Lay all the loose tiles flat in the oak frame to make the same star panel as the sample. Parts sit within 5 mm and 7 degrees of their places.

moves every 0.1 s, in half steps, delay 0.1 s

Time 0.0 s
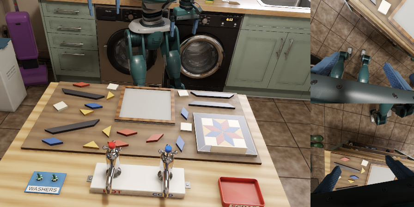C538 R450607551499600500593501538110e393585587 L544630556501600501408501462110e606577597

hold
B503498503
B510493512
B521486524
B531479536
B540474546
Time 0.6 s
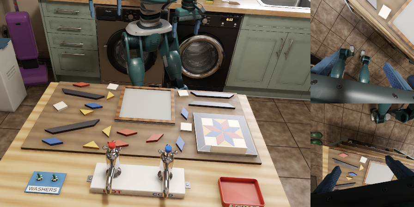C538 R453607542499600500591501542110e395585578 L547629551501600500409501458110e607577595

B546471553
B550469557
B551468558
B550468557
B546471553
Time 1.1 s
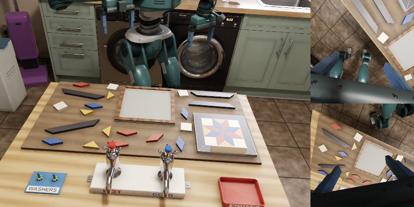C538 R473607503499600500581501559110e408585530 L563630530500600501419501441110e613577587

B539475546
B531480537
B522486526
B511492513
hold
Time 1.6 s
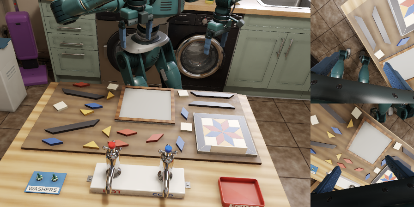C538 R491607479499600500572500570110e425585493 L577630518500600501428501430110e619577580

hold
hold
hold
hold
hold
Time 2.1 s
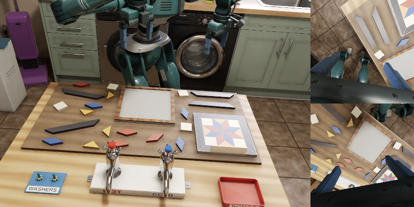C538 R491607479499600500572501570110e425585492 L577630519500600501428501430110e619577580

hold
R500494500e500494500 L500494500
R500482500e500482500 L500482500e500482500
R500464500e503470499 L500464500e500466500
R500450500e506464496 L500452500e500456500
R502444501e503456497 L500446500e500450500
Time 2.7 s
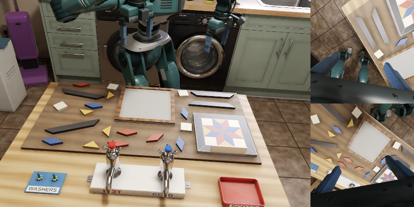C538 R491603479499600500572501570110e425582491 L577626519500600501428501430110e619573580

R502450501e500452500 L500448500e500452500
R500456500e500454500 L500456500e500454500
R500468500e493452506 L500470500e500462500
Re493468506 L500486500e500478500
hold
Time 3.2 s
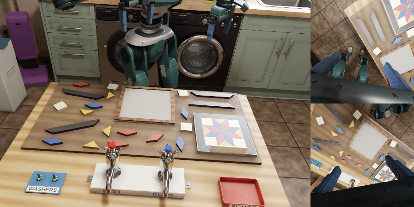C538 R491591479500600500572500570110e426570491 L577614519500600501428501430110e618561580

hold
hold
hold
E498501
E481507
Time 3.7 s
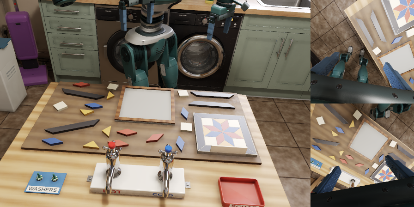C538 R491590480499600500572501570110e425569491 L576613519500600501428501430110e619560580

E453517
E427526
E416530
E429526
hold
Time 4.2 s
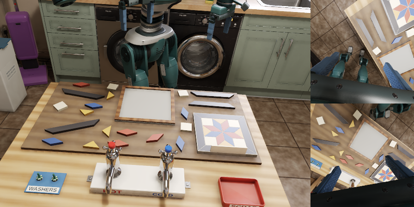C538 R491590479499600500572501570110e425569491 L577613519500600501428501430110e619560580

hold
hold
hold
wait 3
R500500498
R500500494500504500500
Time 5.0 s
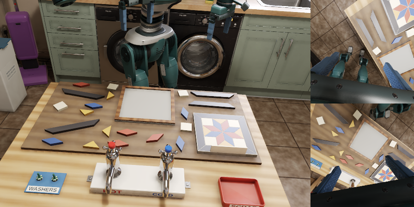C538 R491590479499600500572501570110e425569491 L577613519500600501428501430110e619560580

R502502488502510498500
R503504478506516496500
R501506468508522496500
R500510458508530494500
R498514446508538494500
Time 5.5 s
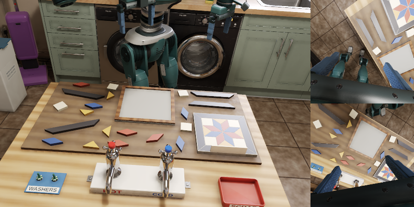C538 R491591474503600504580496559110e425569491 L577613519500600501428501430110e619560580

R492518436508546494500
R485524427510552494500
R475530419510556496500
R463536413510560496500
R451542410508564498500e492496506
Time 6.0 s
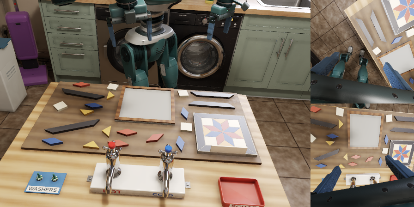C538 R488596458510599509597488523110e425569492 L577613519500600501428501430110e619560580

R435548410506568500500
R423554413504570504500e490496506
R409558417504570506500e492498506
R397558424502568506500
R385560434502566508500
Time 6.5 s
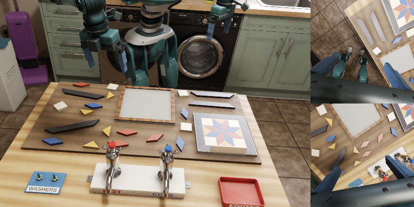C538 R468611433516599507590489457110e423568493 L577613519500600501428501430110e619560580

R382558446500564512500e492498504
R382554458501560514500e494504504
R385548470499554514500
R389544480498548512500
R399536488498542512500
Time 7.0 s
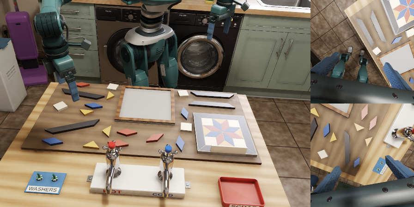C538 R438625422508600502555497417110e422568495 L577613518500600501428501430110e619560580

R416528493498534512500
R432522499498526510500
R450516502498520508500
R468510501500512506500e496506500
R486504501500506502500
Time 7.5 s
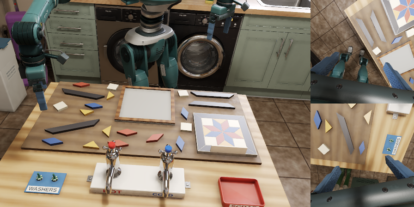C538 R419631421500600500532500405110e421567495 L577613519500600501428501430110e619560580

hold
hold
hold
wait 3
R500504502
hold
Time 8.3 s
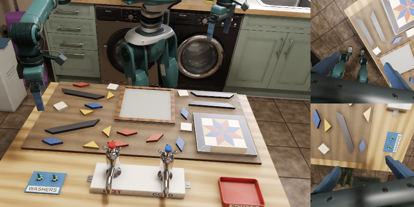C538 R418632421500600500530500405110e421568495 L577613519500600501428501430110e619560580

Re496506504
hold
hold
R500510500500500500460 L510500510
R500522500502500500460 L523500523
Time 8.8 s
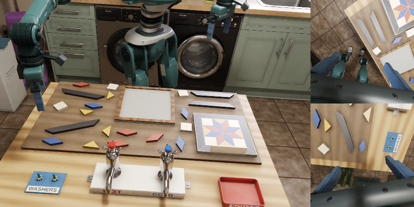C538 R418632421500600500530500405110e421568496 L576613519500600501428501430110e618560580

R498542500502500500460 L542500540
R498560500500498500460 L556500554
R498584500500498500460 L564500562
R498600500500500500460 L564500564
R498610498500500502467 L564500562e535500579
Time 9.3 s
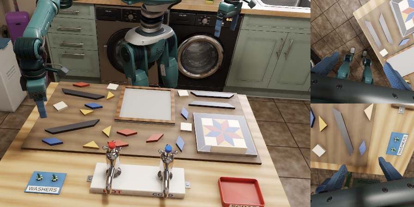C538 R418645421500600501531501405073e423571493 L588613529500600500428500430110e627561593

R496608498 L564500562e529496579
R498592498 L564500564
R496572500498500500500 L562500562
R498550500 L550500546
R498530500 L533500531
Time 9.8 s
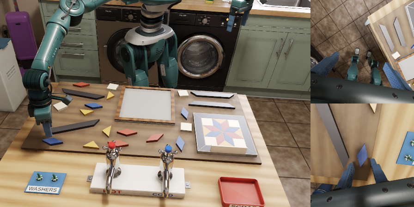C538 R418670421500600501531501405040e432585487 L604613546500600501428500430110e635562614

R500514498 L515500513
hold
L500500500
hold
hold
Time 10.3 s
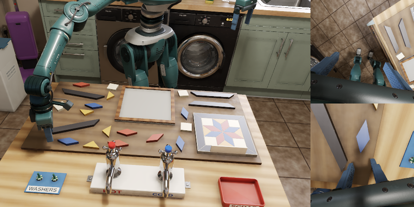C538 R417675421500600500531500405040e435588486 L609613550500600501428501430110e636563619

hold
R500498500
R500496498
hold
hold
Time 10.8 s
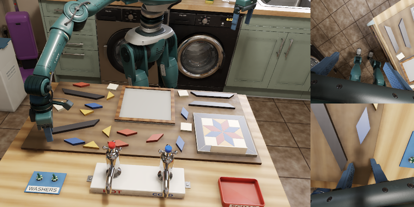C538 R417674420500600500531500405040e435588486 L609613550500600501428501430110e636563619

R540500500
R578500503500498498500
R596498504
R588498505
R558500502
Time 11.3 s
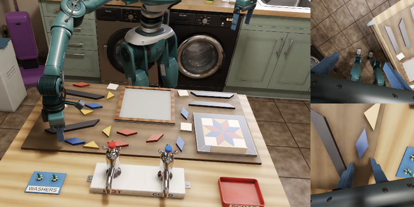C538 R430674421500600500532500405040e432584487 L609613550500600501428501430110e636563619

hold
hold
hold
hold
R506518504
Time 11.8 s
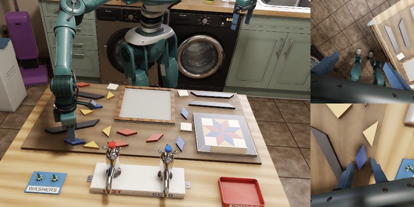C538 R437674421500600500532500405040e433583487 L609613550500600501428501430110e636563619

R510534508
R510538508500498500500
R508528506
R504516504
R502508500
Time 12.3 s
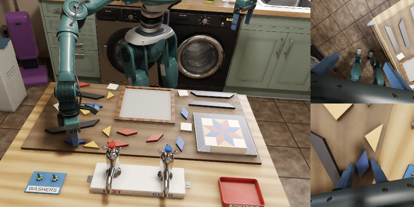C538 R439680422500600500532500405040e434586486 L609613550500600501428501430110e636563619

hold
hold
R500500500
R500500500500500500486
hold
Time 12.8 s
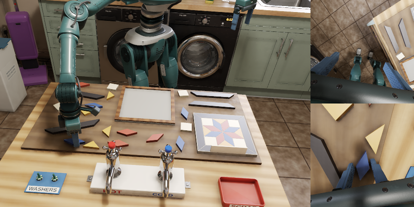C538 R439682422500600500532500405039e435587486 L609613550500600501428501430110e636563619

hold
hold
R500496500
R500490500
R502480502500502500500
R510470508500506498500
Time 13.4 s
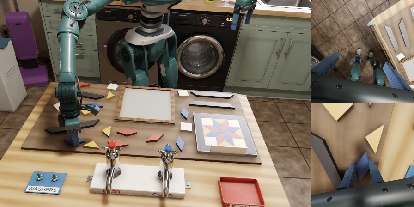C538 R439680422500600500532500405030e435587486 L609613550500600501428501430110e636563619

R527470519500514498500
R543476530500524500500
R562484544502530500500
R574488553502536500500
R582492557500538500500
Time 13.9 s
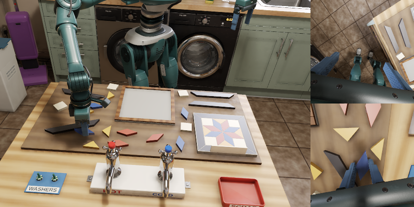C538 R450674430500600500514500401030e429579489 L609613550500600501428501430110e636563619

R586494559500540498500
R586496561500540498500
R584498561502540500500
R584498561502540500500
R584500561502540498500
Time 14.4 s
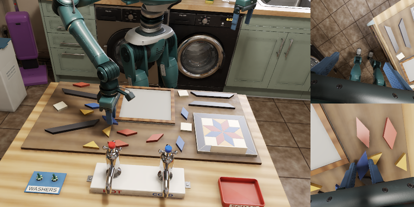C538 R472673445500600500479500402030e427577490 L609613550500600501428501430110e636563619

R586500561500540498500
R584500561500540500500
R584498559502540500500e533520479
R584500559502540500500
R578500555500538500500
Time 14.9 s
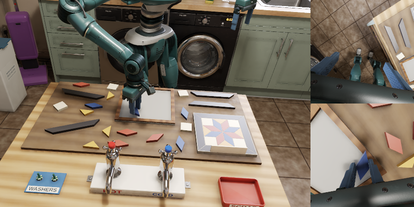C538 R494673461501600500447501415030e432581487 L609613550500600501428501430110e636563619

R568504551500534500500
R551502536502528500500
R535502523502520500500
R519500513500512500500
hold
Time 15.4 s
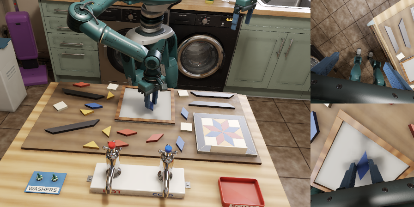C538 R508673471500600501427501431030e440587483 L609613550500600501428501430110e636563619

hold
hold
R498512500
R498524502500500502500
R498524504
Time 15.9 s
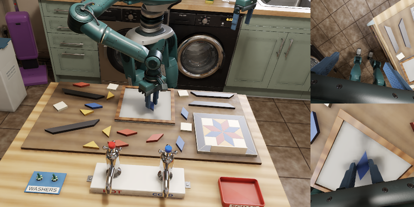C538 R508675471500600500427500432030e441588483 L609613550500600501428501430110e636563619

R498516504
R498514502
R498514504
R498510502
R500504502500500500510
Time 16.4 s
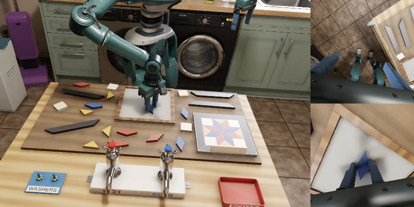C538 R508679472499600500427500432030e442590482 L609613550500600501428501430110e636563619

R500500500500500500505
hold
R500500500
hold
R500494500
R500486498
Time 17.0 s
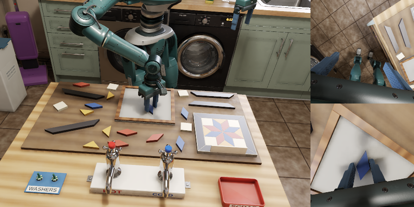C538 R508679472499600500427500432035e442590482 L609613550500600501428501430110e636563619

R496476492
R487474482500498500506
R477480467500494500500
R468490451500490500500
R455498434500488500500
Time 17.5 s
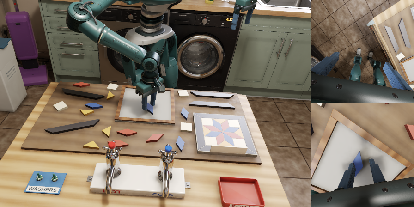C538 R504674467499600500429500430035e440587483 L609613550500600501428501430110e636563619

R449500424500486500500
R443500418500486500500
R445500418498484500500
R445500418498486500500
R445500418500486500500
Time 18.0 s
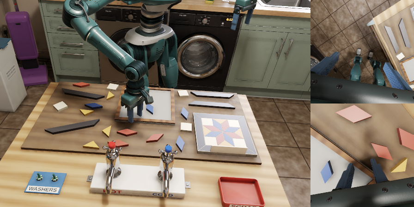C538 R492674449500600500437500422041e436584484 L609613550500600501428501430110e636563619

R445500418500486502500
R447500422500484502500
R451500430498486500500
R460500441498488500500
R472500459498492500500
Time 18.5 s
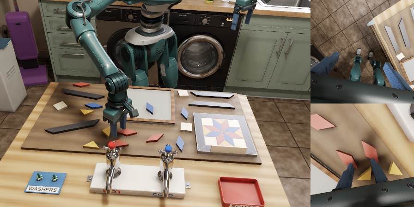C538 R477674428500600500448500415041e439586483 L609613550500600501428501430110e636563619

R485500475500494500500
R492500488
hold
hold
hold
R506516498
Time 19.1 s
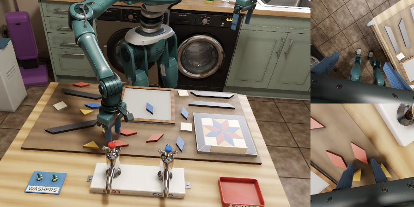C538 R474674423500600500451500413041e441588482 L609613550500600501428501430110e636563619

R514532495
R516538495
R510528498
R504516500
R502508500e506498498
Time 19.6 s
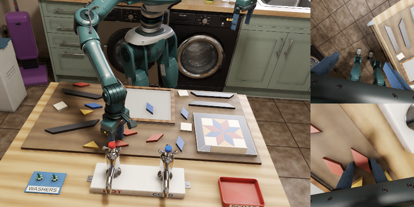C538 R477681422500600501451500413041e446592481 L609613550500600501428501430110e636563619

hold
R502500498500500500485
R500500500
R500500500
hold
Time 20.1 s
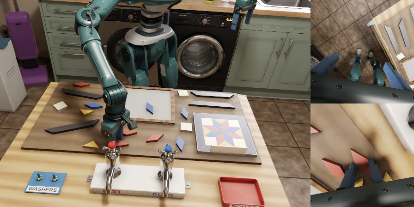C538 R477682422500600501451500413031e447592481 L609613550500600501428501430110e636563619

hold
R500494500
R500486502
R502474506500494500500
R507468516500486500500
R515472533500474498500
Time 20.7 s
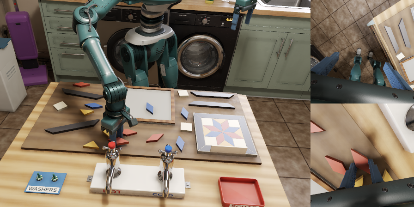C538 R477678423500600500454500411030e445590481 L609613550500600501428501430110e636563619

R520480551500462498500
R527488567500452500500
R531492577502446500500
R533494583502444500500
R533494583502444500500
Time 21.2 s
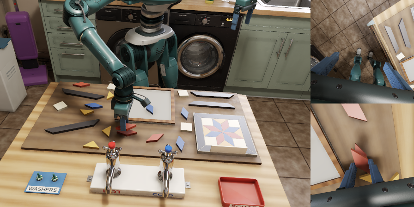C538 R484674439500600500492500400030e437584484 L609613550500600501428501430110e636563619

R535496583500444498500
R535498583500444498500
R535502585502444500500
R533502581502444500500
R531502571502448500500
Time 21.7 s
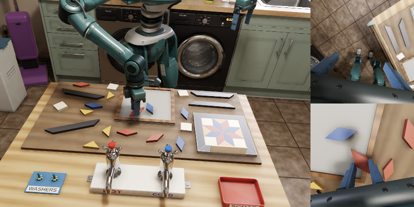C538 R493673460500600500542500409030e433582486 L609613550500600501428501430110e636563619

R524502559500456500500
R518504541500468500500
R511502526500480500500
R504500512
hold
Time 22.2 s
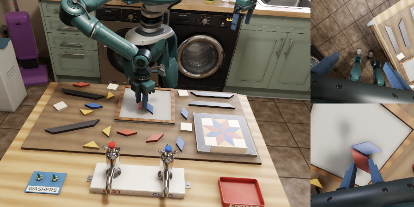C538 R498674472500600500567500426030e433583486 L609613550500600501428501430110e636563619

R500500500500500500500
hold
R500502500
R498510498
R496518498
R498518500500498500500
R500516502
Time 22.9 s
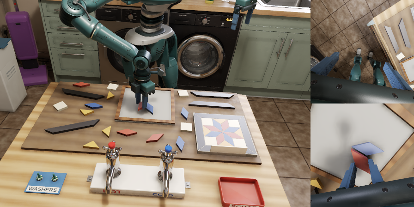C538 R497676472500600500568500426030e434584486 L609613550500600501428501430110e636563619

R500514502
R500514502
R502510500
R502504500500500500510
R502500500500500500505
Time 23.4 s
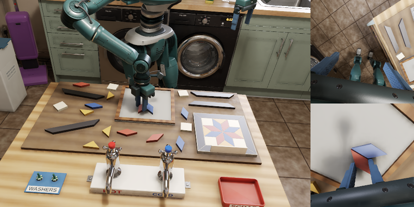C538 R497679472500600500568500427030e435586486 L609613550500600501428501430110e636563619

hold
R500500500
hold
R500494500
R500486498
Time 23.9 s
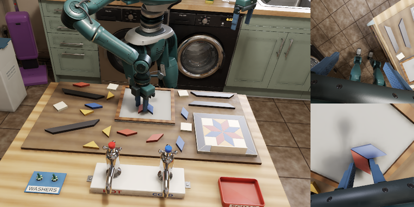C538 R498679472500600500568500427035e435586485 L609613550500600501428501430110e636563619

R498476492500504500500
R491474482500506500506
R485482463500512500500
R480492443500516500500
R473498425500520500500
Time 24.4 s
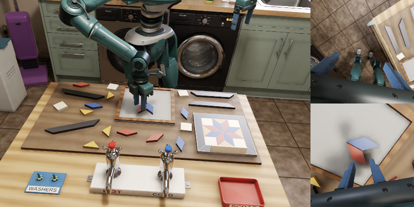C538 R495674467500600500564500423035e433583486 L609613550500600501428501430110e636563619

R467500413500522502500
R467500409500522502500
R467500411498522500500
R471500421498520500500e518504489
R475500433498518500500e518502489
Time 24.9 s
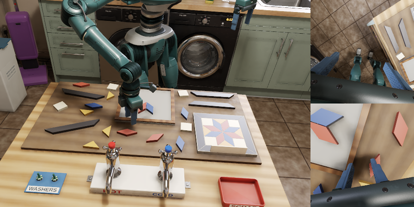C538 R487674445500600500547500412041e435584485 L609613550500600501428501430110e636563619

R484500453500514500500
R487500472500508500500
R494500488
hold
hold
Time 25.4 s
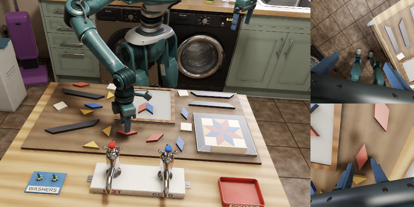C538 R484674436500600500540500408041e438584484 L609613550500600501428501430110e636563619

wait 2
R506516502
R512532506500502500500
R514536507
R510526506
R506516502
